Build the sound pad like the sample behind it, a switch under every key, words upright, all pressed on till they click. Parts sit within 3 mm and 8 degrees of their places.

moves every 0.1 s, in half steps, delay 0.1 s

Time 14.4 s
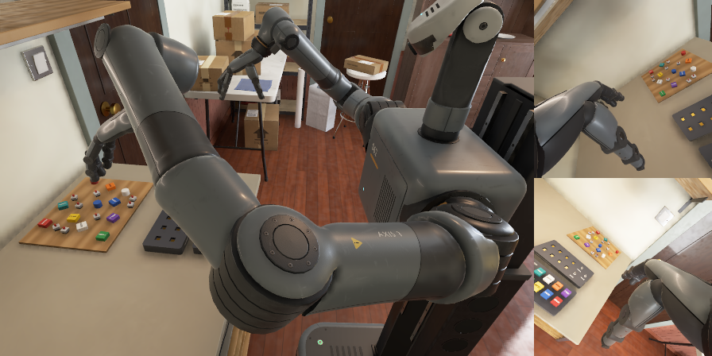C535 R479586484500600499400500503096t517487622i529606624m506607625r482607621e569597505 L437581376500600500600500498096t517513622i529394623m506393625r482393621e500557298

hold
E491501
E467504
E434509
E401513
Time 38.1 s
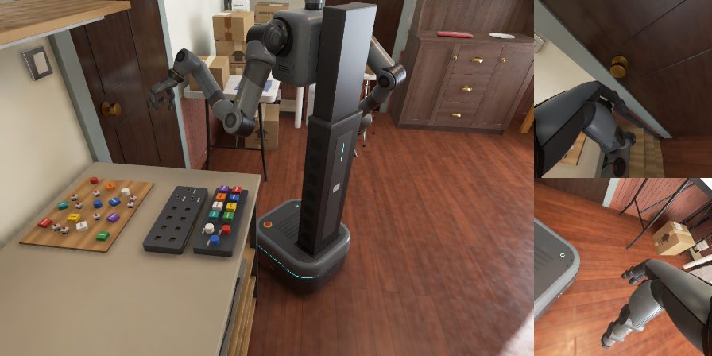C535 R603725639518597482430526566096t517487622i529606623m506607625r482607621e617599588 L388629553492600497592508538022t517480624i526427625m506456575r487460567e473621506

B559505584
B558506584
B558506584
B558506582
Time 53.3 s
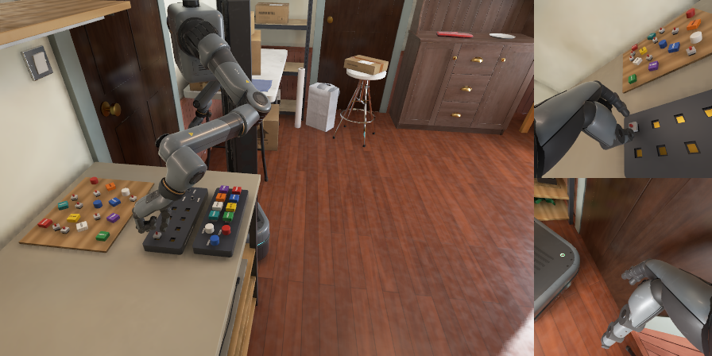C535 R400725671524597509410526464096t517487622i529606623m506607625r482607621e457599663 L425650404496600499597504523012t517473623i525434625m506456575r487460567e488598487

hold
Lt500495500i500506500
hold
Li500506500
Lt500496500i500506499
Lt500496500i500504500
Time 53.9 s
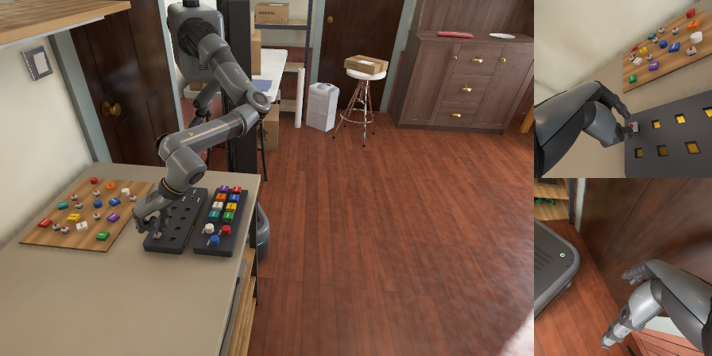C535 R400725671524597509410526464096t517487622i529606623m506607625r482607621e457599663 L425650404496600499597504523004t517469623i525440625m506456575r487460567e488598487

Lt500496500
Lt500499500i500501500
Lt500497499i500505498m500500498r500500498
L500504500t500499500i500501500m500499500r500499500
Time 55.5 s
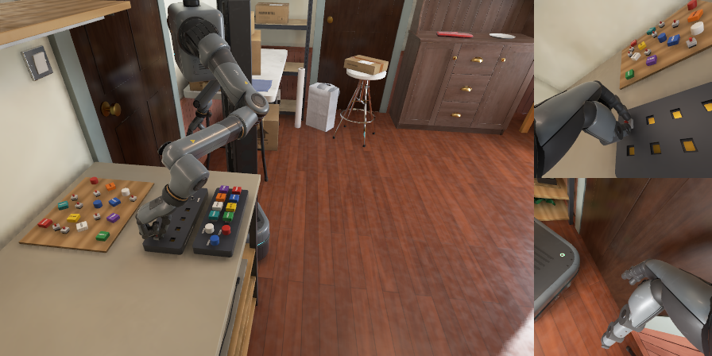C535 R400725672524597509410526464096t517487622i529606623m506607625r482607621e457599663 L425656405495600497597506524000t516462622i524443625m506456571r487460563e487601488

L502516500
L498500499
L498488499
L498484500
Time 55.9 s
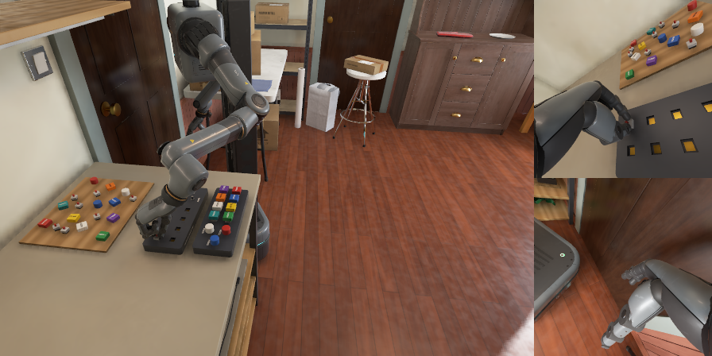C535 R400725671524597509410526464096t517487622i529606623m506607625r482607621e458599663 L425655405496600499597504524000t516463623i524444624m506456569r487459562e488600488

hold
hold
hold
hold
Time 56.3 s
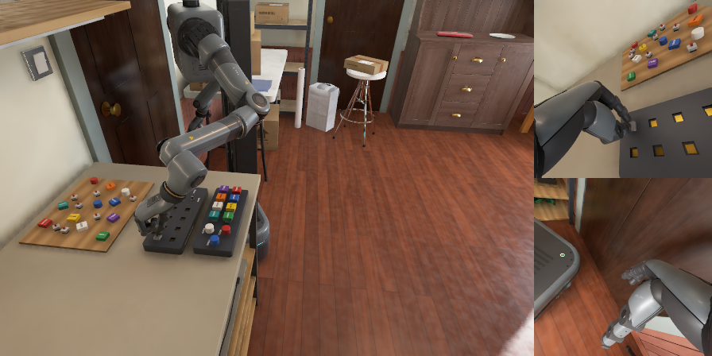C535 R400725671524597509410526464096t517487622i529606623m506607625r482607621e458599663 L425653405496600499597504524000t517461622i524447624m506456569r487459562e488600488

hold
hold
L500500502
hold
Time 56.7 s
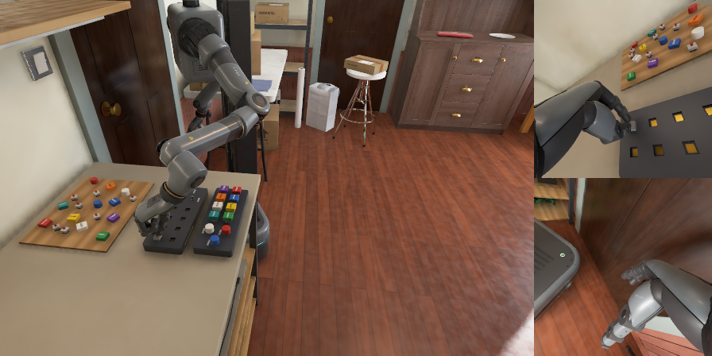C535 R400725671524597509410526464096t517487622i529606623m506607625r482607621e458599663 L425653405496600499597504524000t517461622i524447624m506456569r487459562e488600488

hold
hold
L500486500t500501500i500499500
L494470501500502500500t500506501i501494501m500500503r500501502
L472456513500514500500t500512501i501488501m500500505r500501504
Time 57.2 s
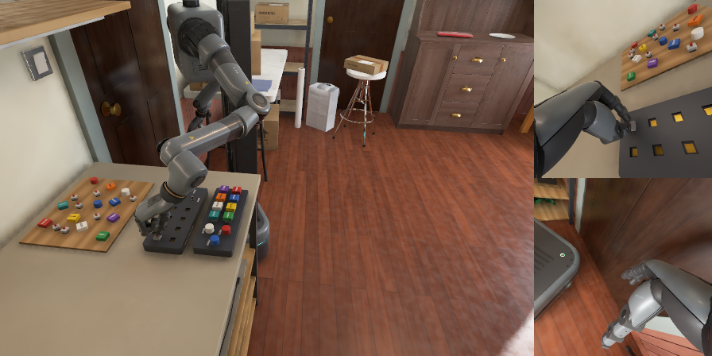C535 R400725671524597509410526464096t517487622i529606623m506607625r482607621e458599663 L425652405496600499597504524000t517461622i524446624m506456569r487459562e488599488

L444450526500526500500t500513501i501487501m500500506r500501505
L420458534501536498500
L404474539501542496500
L399486543500546498500
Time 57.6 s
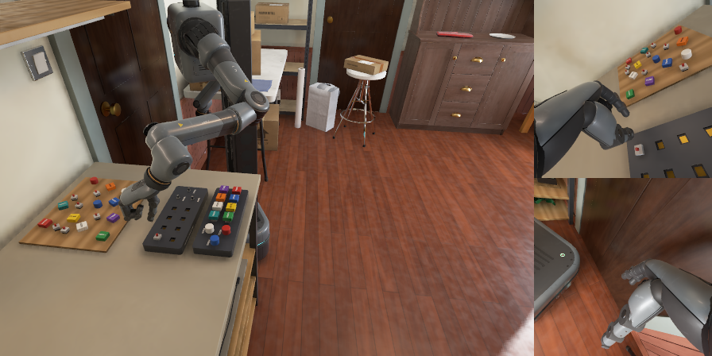C535 R400725671524597509410526464096t517487622i529606623m506607625r482607621e457599663 L412642411497600500600503503013t517474623i525433625m506456575r487460567e484596481

L398496545500546498500
L399504543500546498500
L399510543501544498500
L405520541500542498500
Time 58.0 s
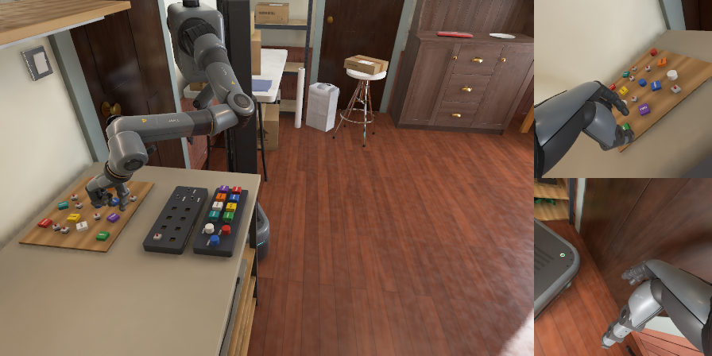C535 R400725671524597509410526464096t517487622i529606623m506607625r482607621e458599663 L390642420499600500595501469015t517475623i525432625m506456575r487460567e470596473

L412528537500538498500
L433536528500530500500
L453538519498522500500
L474534512500512500500
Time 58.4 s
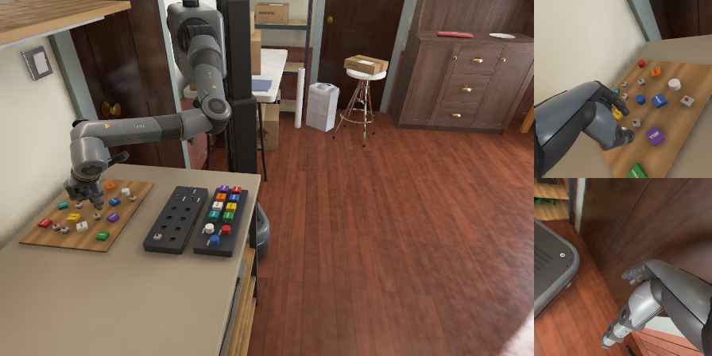C535 R400725671524597509410526464096t517487622i529606623m506607625r482607621e458599663 L373649427500600500584500445015t517475623i525432625m506456575r487460567e456597469

L489526505500504500500
L498514500
hold
hold
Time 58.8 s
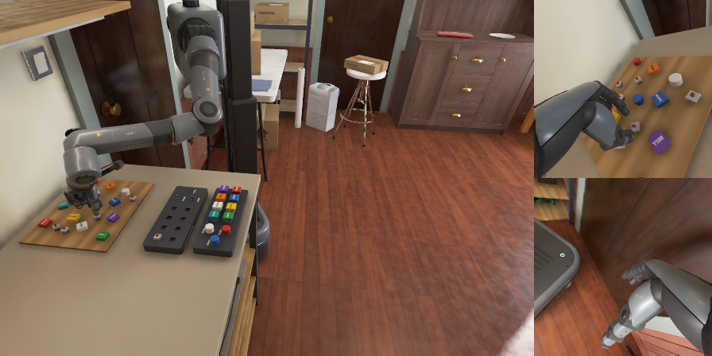C535 R400725671524597509410526464096t517487622i529606623m506607625r482607621e458599663 L370653428500600500582500442015t517475623i525432625m506456575r487460567e453599469

L500510502
L501522504
L501530504
L500528502500498500500
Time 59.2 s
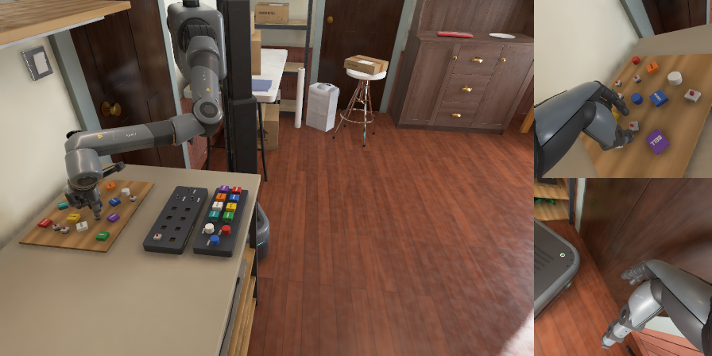C535 R400725671524597509410526464096t517487622i529606623m506607625r482607621e457599663 L370656429500600500582500442015t517475623i525432625m506456575r487460567e453600470

L500522502
L500514500
hold
hold
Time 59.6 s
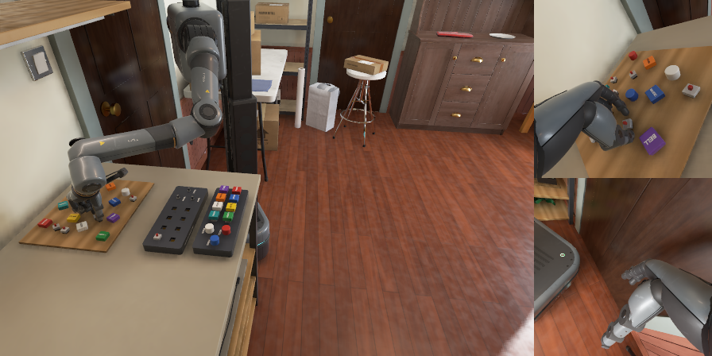C535 R400725671524597509410526464096t517487622i529606623m506607625r482607621e457599663 L370661429500600500582500443015t517475623i525432625m506456575r487460567e453601471

hold
Lt500494500i499505500
Lt500489500i499510500
Lt500497500i500502500m500500499r500500499
Lt501493498i500506498m500500497r500500498
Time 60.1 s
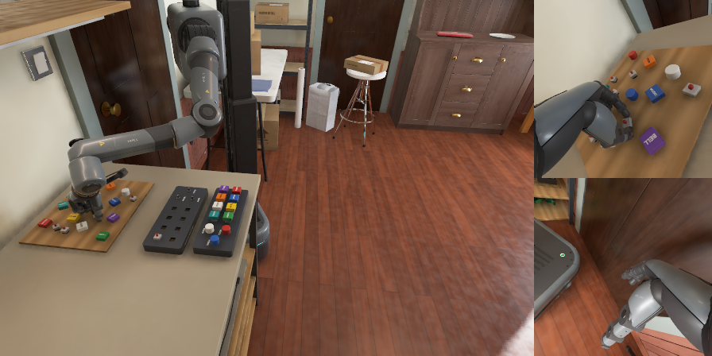C535 R400725671524597509410526464096t517487622i529606623m506607625r482607621e457599663 L370661429500600500582500443005t517469624i525438625m506456575r487460567e453601471

Lt501499499i500503499m500500499r500500499
Lt500494499i499507499m500500499r500500499
Lt501492498i499510497m500500497r500500497
Lt501490498i499510497
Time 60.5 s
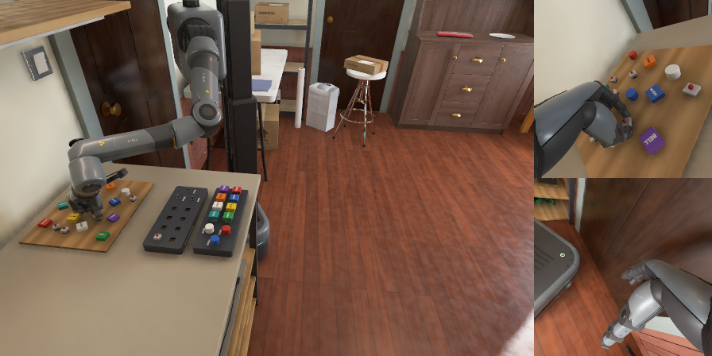C535 R400725671524597509410526464096t517487622i529606623m506607625r482607621e458599663 L370661429500600500582500443004t516468623i525440625m506456573r487460565e453601471

L500494500i499510497m500500497r500500497
L500480500t502490497m500500497r500500497
L506460499500498500500m500500497
L520438497500492500500m500500497r500500497
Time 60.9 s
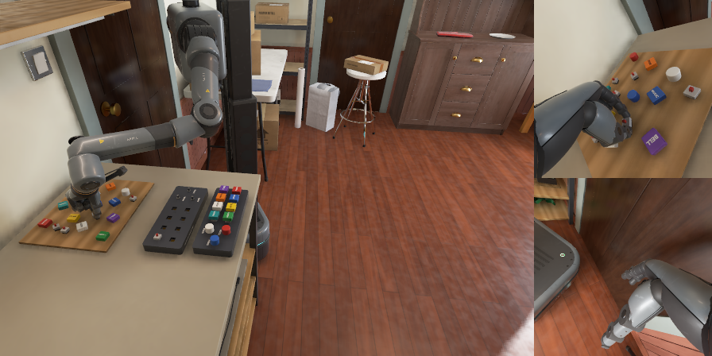C535 R400725671524597509410526464096t517487622i529606623m506607625r482607621e458599663 L371656429500600500583500444003t516467623i525440625m506456569r487460561e454600470

L543432492500482500500
L567438486500472500500t502491498m500500497r500499497
L584452480502466501500
L593466478502462501500
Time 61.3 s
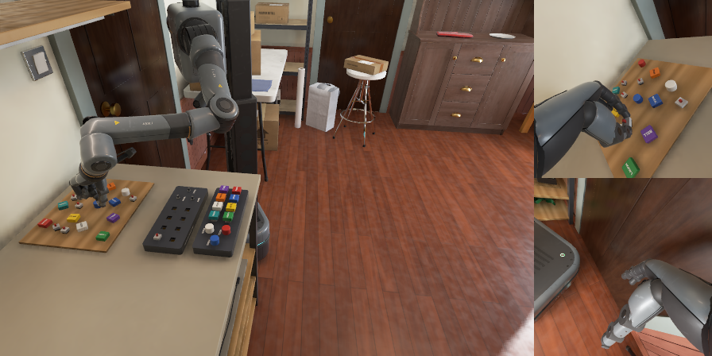C535 R400725671524597509410526464096t517487622i529606623m506607625r482607621e457599663 L384643426500600500592500460003t516467623i525440625m506456565r487459558e469596473

L597478475500460500500m500499498r500499499
L599488474500458500500e576490544
L599500476502458500500
L599510476500458500500
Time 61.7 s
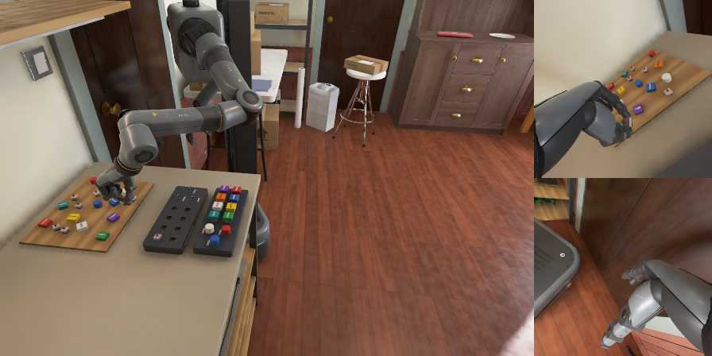C535 R400725671524597509410526464096t517487622i529606623m506607625r482607621e457599663 L405640420500600500600500491004t516467623i525440625m506455564r487458557e486594482

L593522476500460498500
L585532478500464498500
L566542482500472500500
L543548490500482500500
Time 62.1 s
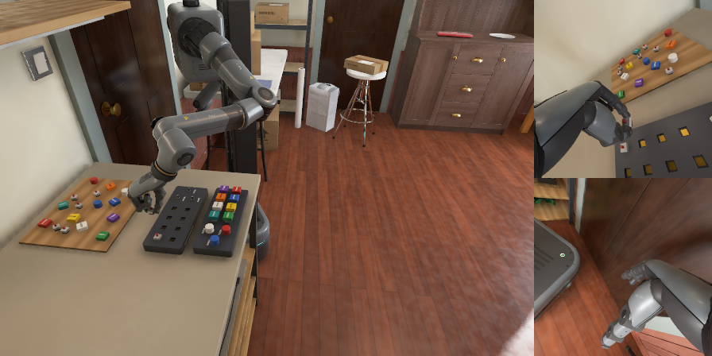C535 R400725671524597509410526464096t517487622i529606623m506607625r482607621e457599663 L424646416500600500598500517004t516467623i525440625m506455564r487458557e494597492

L521544495
L508532498500498498500
L500518500
L498506500500500500500
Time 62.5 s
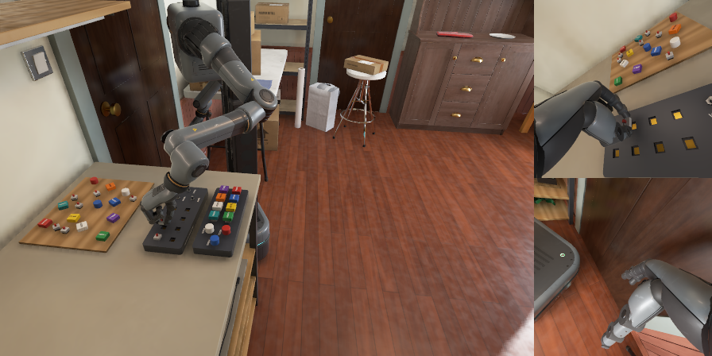C535 R400725671524597509410526464096t517487622i529606623m506607625r482607621e457599663 L426654415500600500598500521004t516467623i525440625m506455564r487458557e494599494

hold
hold
hold
L500504500500498500500
L500510502500494500500
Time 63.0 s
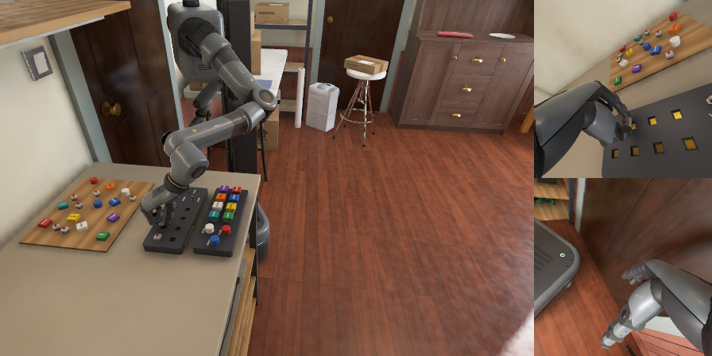C535 R400725671524597509410526464096t517487622i529606623m506607625r482607621e457599663 L426654415500600500598500521004t516467623i525440625m506455564r487458557e494599494

L500510502
L500506500t503491497i499510496r500499499
L500504500
hold
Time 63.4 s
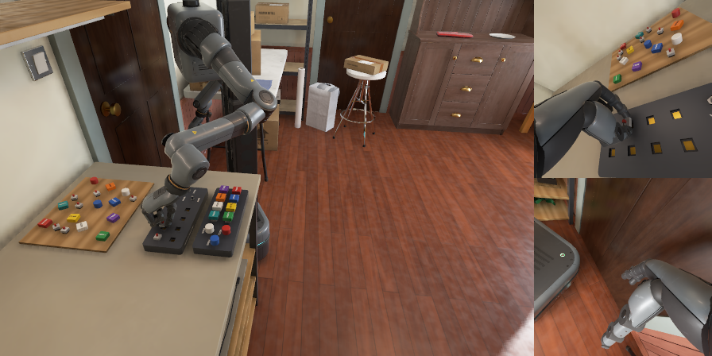C535 R400725671524597509410526464096t517487622i529606623m506607625r482607621e457599663 L426656415500600500597500524004t516468623i525441625m506455564r486457556e494599495

hold
hold
Lt502495499i500505499
Lt499500500i500500501
Lt500501500i500499500
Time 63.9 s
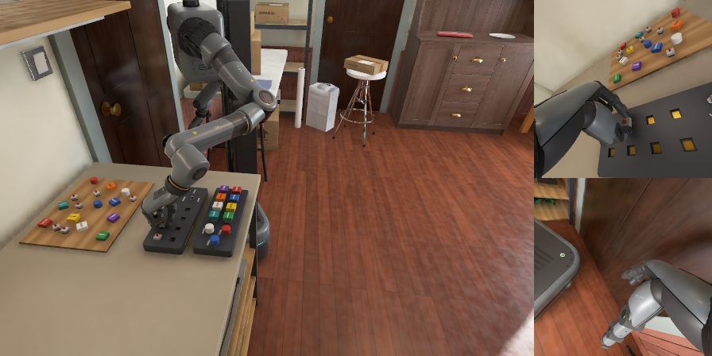C535 R400725671524597509410526464096t517487622i529606623m506607625r482607621e457599663 L426656415500600500597500524005t517468623i525440625m506455564r486457556e494599495

Lt500502500i500499499
Lt500502500i500498499
Lt500503500i500497500
hold
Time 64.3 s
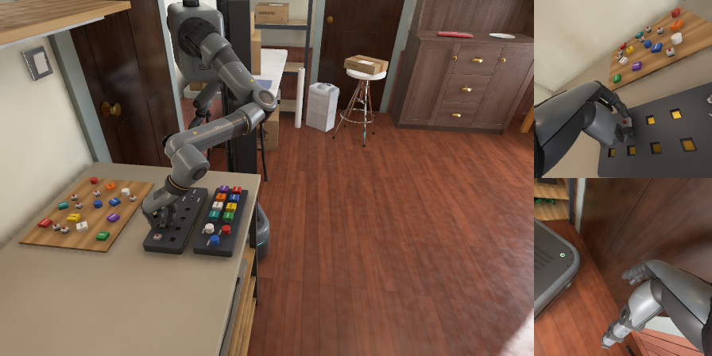C535 R400725671524597509410526464096t517487622i529606623m506607625r482607621e457599663 L426656415500600500597500524008t516471623i525437625m506455564r486457556e494599495

Li500497500m500501504r500502504
Lt501501500m500500506r500503506
Li500498500m500500506r500502508
L500492500499500502500m500500506
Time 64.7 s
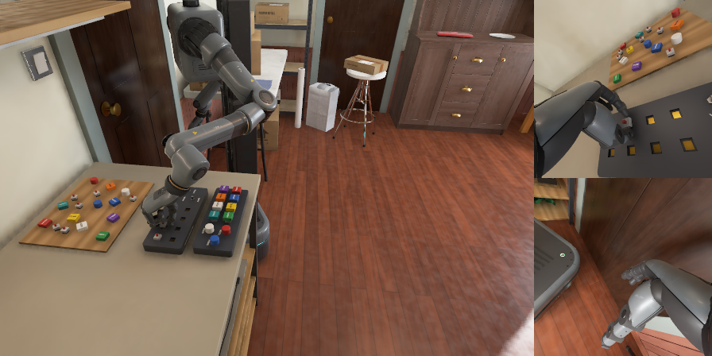C535 R400725671524597509410526464096t517487622i529606623m506607625r482607621e457599663 L426656415500600500597500524011t517473623i525435625m506455569r487460561e494599495

L500480500498502507500t500501500m500500505r500500505
L500476500498502509500m500501504
L500478500
L500484498m500500502
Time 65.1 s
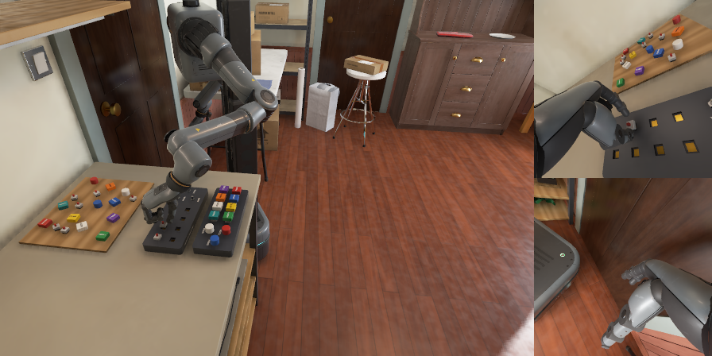C535 R400725671524597509410526464096t517487622i529606623m506607625r482607621e457599663 L426651415495600499597505523012t517473623i525434625m506456574r487460566e494599496

Lm500500501
hold
L500500500
hold
Lt500496500i500504500
hold
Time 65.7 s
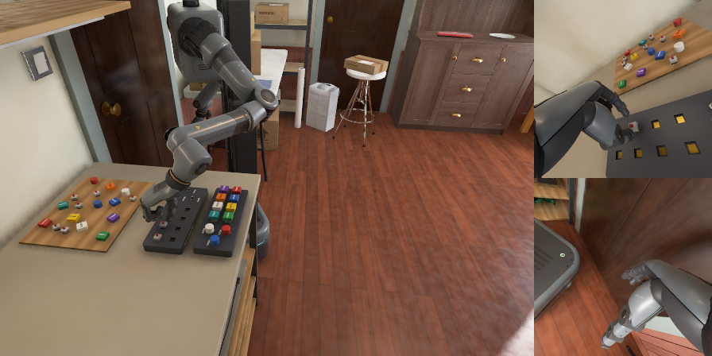C535 R400725671524597509410526464096t517487622i529606623m506607625r482607621e457599663 L426650415496600499597505523012t517473623i525434625m506456575r487460566e495599496

Li500504500
Lt500497500i500505500
Lt500497500
Li500505500
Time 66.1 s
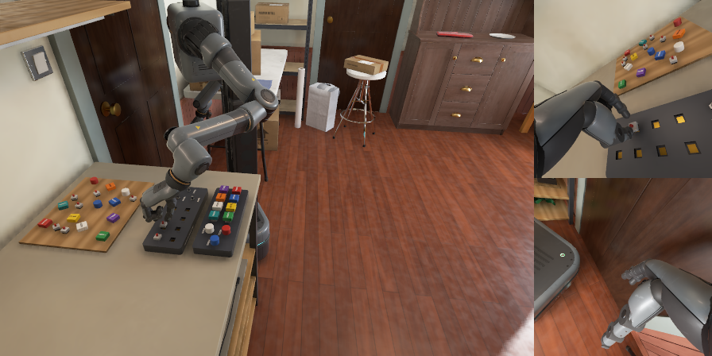C535 R400725671524597509410526464096t517487622i529606623m506607625r482607621e457599663 L426650415496600499597505523005t517469623i525440625m506456575r487460566e495599496

Lt500497500
Lt500497500
Lt500497500
Li500504499m500500499
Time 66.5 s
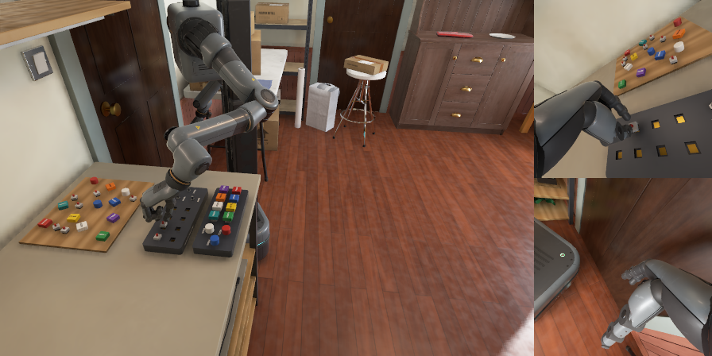C535 R400725671524597509410526464096t517487622i529606623m506607625r482607621e457599663 L426650415496600499597505523000t517466623i524443625m506456575r487460566e495599496

Li500501500m500501500
Lt500499500i500502500m500500499
L500502502500496500500t500497499i500502499m500500498r500500498
L500508502500492500500t500499500i500499500m500499500r500500501
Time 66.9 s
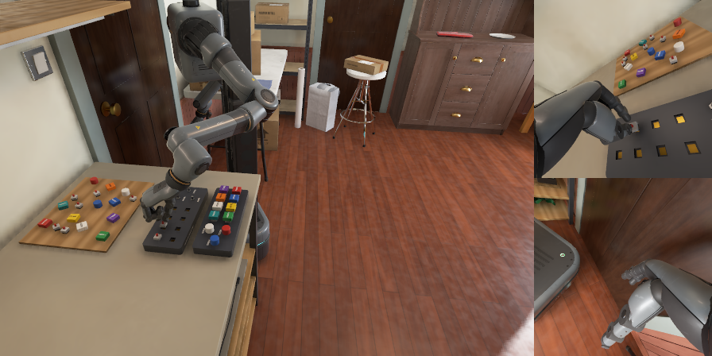C535 R400725671524597509410526464096t517487622i529606623m506607625r482607621e457599663 L426650415496600499597505523000t517464623i524445625m506456574r487460566e495599496

L500514502m500500501r500500501
L500518500500502500500t500501501
L500520500500504500500
L502522500
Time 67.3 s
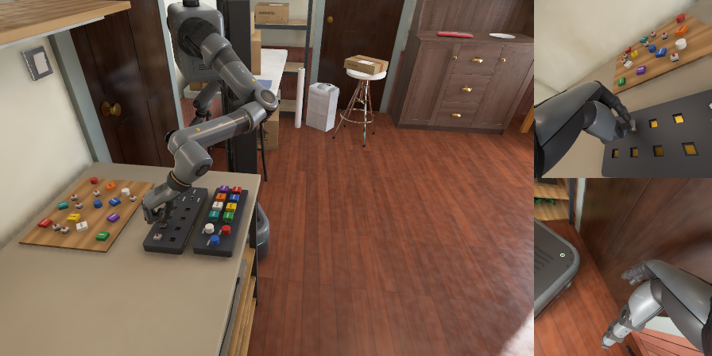C535 R400725671524597509410526464096t517487622i529606623m506607625r482607621e457599663 L426654415496600499597505525000t517463623i524444625m506456575r487460567e494600496

L504526501
L504534501
L506538501i500499501
L506538501
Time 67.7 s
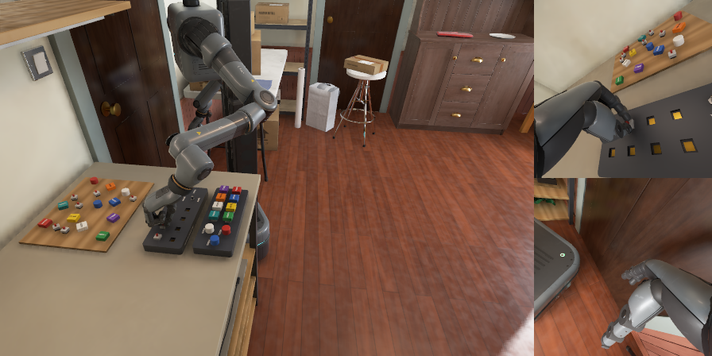C535 R400725672524597509410526464096t517487622i529606623m506607625r482607621e457599663 L426655415495600497597506524000t516463623i524444625m506456575r487460567e493601497

L506542501
L506544501
L506534501
L502516500i500499500
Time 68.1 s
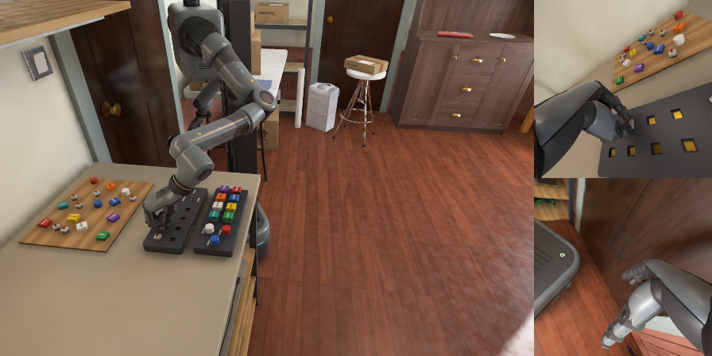C535 R400725672524597509410526464096t517487622i529606623m506607625r482607621e457599663 L427656415494600497597506524000t516463623i524444625m506456575r487460567e493601497

L500502500t501501501i500499500
L498490500
L498486500t501501500
hold
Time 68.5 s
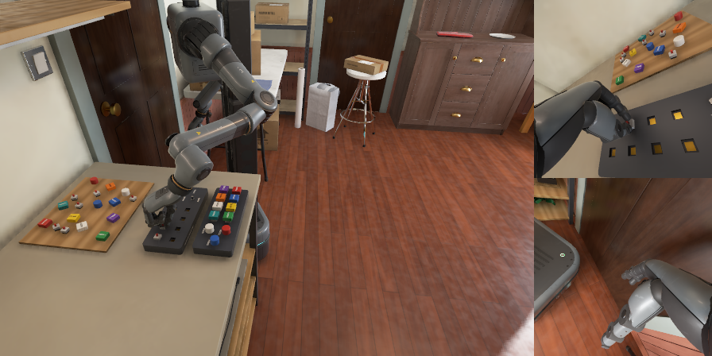C535 R400725671524597509410526464096t517487622i529606623m506607625r482607621e457599663 L426654415496600499597504524000t517464624i524443625m506456575r487460567e494600496

hold
Li500501500
Lt500499500
hold
